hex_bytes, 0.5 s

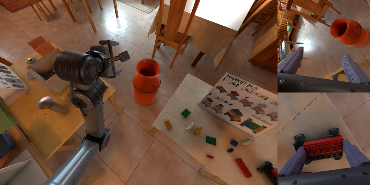R 827 736 -182, 0 100 0, 43 0 -90, 89. L -90 319 314, 23 61 76, 6 77 -64, 94. Base. Camera 799, 0 90 44, 100 0 0

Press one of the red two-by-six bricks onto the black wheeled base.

7EB7FB83D80080080029A800800800800800800000800800800
